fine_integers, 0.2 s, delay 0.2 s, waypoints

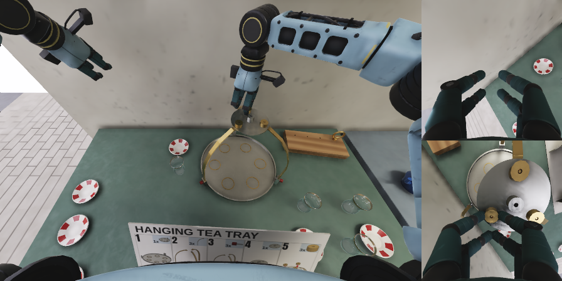R 530 -104 299, 0 0 -100, -89 45 0, 17, tips 19 -17 130, 19 16 130, -19 6 127, -19 -5 127. L 579 327 409, 64 0 -77, -54 -71 -45, 21, tips 19 18 131, 19 -18 131, -19 -18 131, -19 18 131. Base. Head 0 52. Camera 129 1 635, 61 0 -79, 0 -100 0
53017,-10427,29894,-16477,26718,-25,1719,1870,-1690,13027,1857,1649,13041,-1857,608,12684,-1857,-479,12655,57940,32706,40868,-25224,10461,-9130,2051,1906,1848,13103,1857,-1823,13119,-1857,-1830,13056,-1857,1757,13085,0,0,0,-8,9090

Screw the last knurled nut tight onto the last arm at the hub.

53481,-10765,29922,-12345,28876,-23,219,1869,61,12291,1857,-1049,11739,-1857,-914,11865,-1857,1064,11810,57928,32658,40893,-25220,10461,-9129,2066,1909,1857,13105,1857,-1893,13129,-1857,-1888,13062,-1857,1756,13090,2,56,-6,8,9171
